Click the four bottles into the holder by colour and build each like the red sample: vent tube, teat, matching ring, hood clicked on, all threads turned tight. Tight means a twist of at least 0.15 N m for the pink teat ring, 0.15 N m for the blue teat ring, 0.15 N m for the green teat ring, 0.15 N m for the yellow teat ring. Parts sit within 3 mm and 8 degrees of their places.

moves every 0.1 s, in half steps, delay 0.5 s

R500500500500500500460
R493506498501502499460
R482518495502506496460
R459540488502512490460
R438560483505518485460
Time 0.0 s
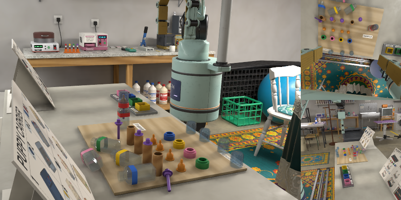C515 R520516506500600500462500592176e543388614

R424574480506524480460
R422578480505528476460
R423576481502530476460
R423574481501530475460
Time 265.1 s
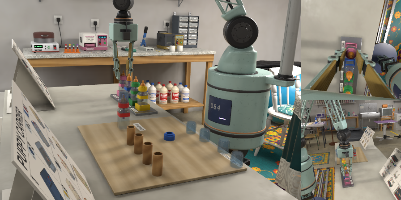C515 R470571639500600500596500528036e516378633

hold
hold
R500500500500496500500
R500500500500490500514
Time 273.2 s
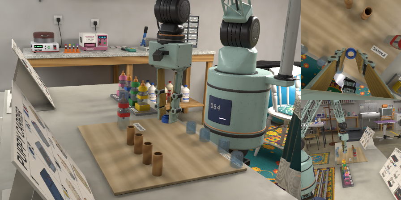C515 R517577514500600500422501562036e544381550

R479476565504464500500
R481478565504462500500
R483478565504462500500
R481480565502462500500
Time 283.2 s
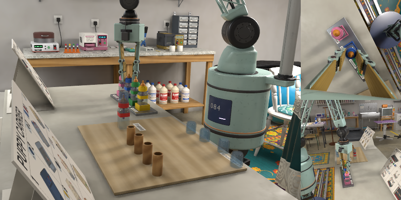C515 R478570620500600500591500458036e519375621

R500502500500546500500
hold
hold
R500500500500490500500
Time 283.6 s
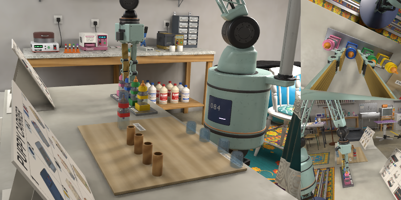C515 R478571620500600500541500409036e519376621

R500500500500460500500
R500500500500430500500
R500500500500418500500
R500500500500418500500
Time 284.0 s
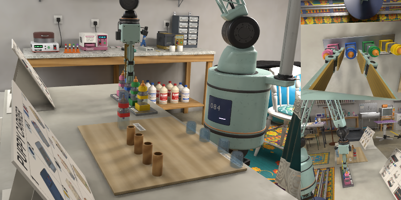C515 R478571620500600500522500402046e519376621

R500500500500418500500
R500500500500418500500
R500500500500418500500
R500500500500418500500
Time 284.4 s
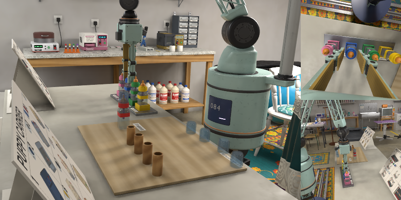C515 R478571620500600500554500416046e519376621

R500500500500418500500
R500500500500420500500
R500500500500420500500
R500500500500418500500
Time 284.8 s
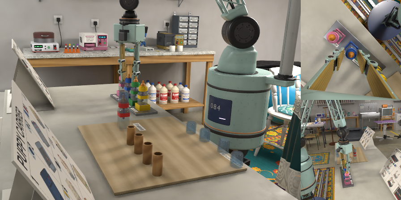C515 R478571620500600500593500463046e519376621

R500500500500418500500
R500500500500418500500
R500500500500418500500
R500500500500420500500
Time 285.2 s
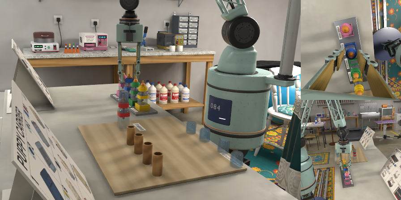C515 R478571620500600500595500531046e519376621

R500500500500420500500
R500500500500422500500
R500500500500422500500
R500500500500422500500
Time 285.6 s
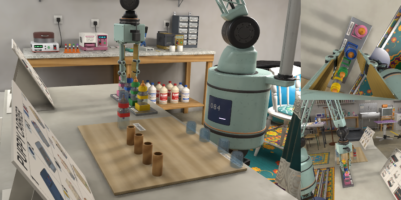C515 R478571620500600500566500575046e519376621

R500498500500422500500
R500500500500422500500
R502500500500422500500
R500500500500420500500
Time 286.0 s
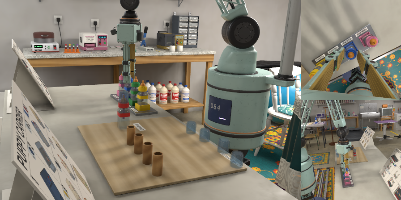C515 R478571620500600500512500599046e519376621

R500500500500420500500
R500500500500420500500
R500500500500420500500
R500498500500418500500
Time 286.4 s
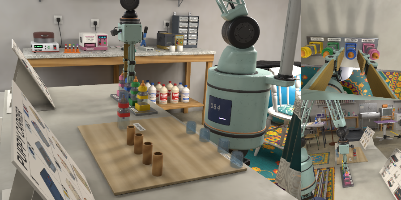C515 R478571620500600500448500585046e519376621

R500500500500418500500
R500500500500418500500
R500500500500418500500
R500500500500420500500
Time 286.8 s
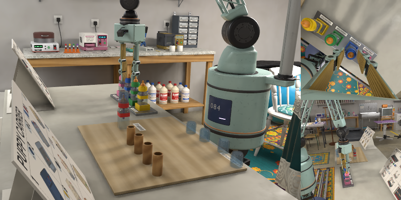C515 R478571620500600500409500540046e519375621

R500500500500420500500
R500500500500418500500
R500500500500418500500
R500500500500418500500
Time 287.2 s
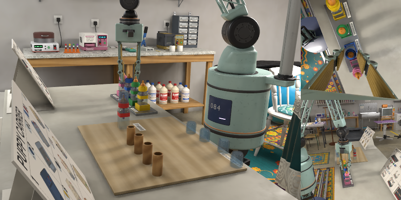C515 R478571620500600500401500487046e519375621

R500500500500418500500
R500500500500426500500
R500500500500456500500
hold
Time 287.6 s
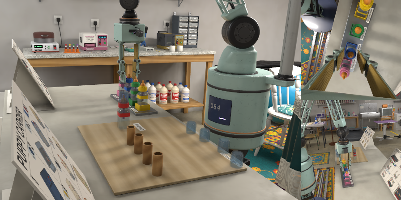C515 R478571620500600500432500427046e519376621

hold
R500500500500502500488
hold
hold
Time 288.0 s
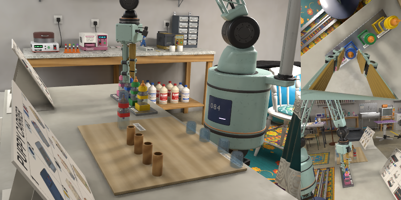C515 R478571620500600500474500404046e519376621

hold
R500500500
hold
hold
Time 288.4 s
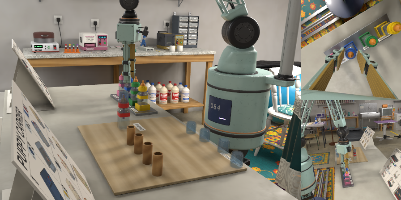C515 R478571620500600500475500403042e519376621

R500500500500534500500
R500500500500568500500
R500502500500582500500
R500502500500582500500
R500502500500582500500
R500502500500582500500
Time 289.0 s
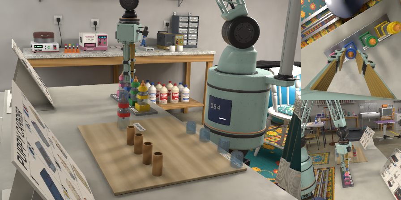C515 R478571620500600500473500404036e519376621

R500502500500580500500
R500502500500580500500
R500502500500582500500
R500502500500582500500
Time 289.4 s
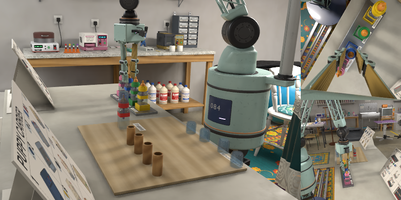C515 R478571621500600500423500437036e519376621

R500502500500582500500
R500502500500580500500
R500502500500582500500
R498502500500582500500
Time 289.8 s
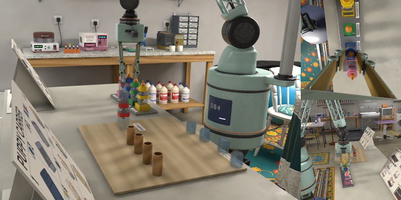C515 R478571621500600500400500493036e519376621

R498502500500578500500
R500502500500578500500
R500502500500578502500
R500502500500578502500
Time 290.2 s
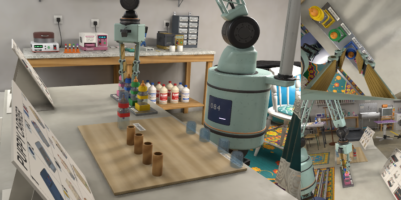C515 R478571621500600500419500558036e519376621

R498502500500578500500
R498502500500580500500
R500502500500580500500
R500502500500578500500
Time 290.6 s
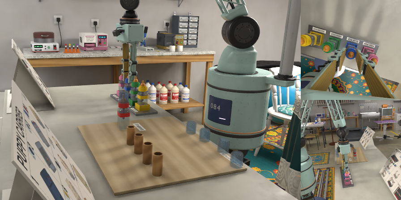C515 R478571621499600500465500594036e519375621

R500502500500578500500
R500502500500580500500
R500502500498582500500
R500502500498582500500
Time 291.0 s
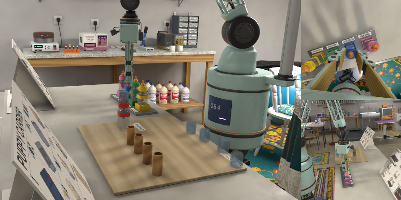C515 R478571621499600501524500597036e519376620

R500502500500582500500
R500502500500580500500
R500502500500582500500
R500502500500582502500
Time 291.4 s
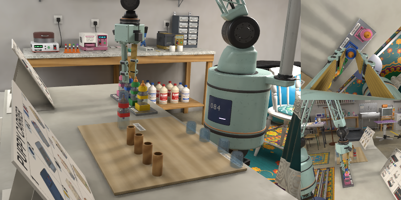C515 R478571621500600501575500566036e519376620

R500502500500582500500
R500502500500580500500
R498502500500580500500
R500502500500582500500
